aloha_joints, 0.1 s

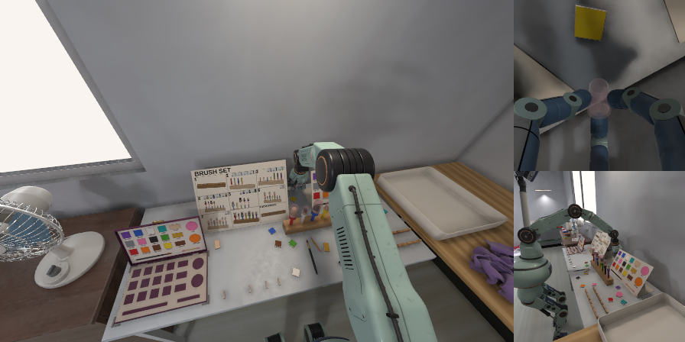R joints 11 53 67 -5 37 -29, 657 -155 37, 24 -13 -96, 91 39 17, 18, tips 0 -18 146, 15 9 146, -14 8 146. Torso joints 255. Base. Camera 56 193 730, 73 -15 -67, -20 -98 0
[0.193, 0.919, 1.174, -0.091, 0.639, -0.504, 0.13, 0.000, -0.018, 0.146, 0.015, 0.009, 0.146, -0.014, 0.008, 0.146, 0.255, 0.000, 0.000, 0.000]

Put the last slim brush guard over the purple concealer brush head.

[0.193, 0.899, 1.177, -0.088, 0.657, -0.507, 0.02, 0.000, -0.008, 0.142, 0.003, 0.001, 0.139, -0.003, 0.002, 0.140, 0.255, 0.000, 0.000, 0.000]
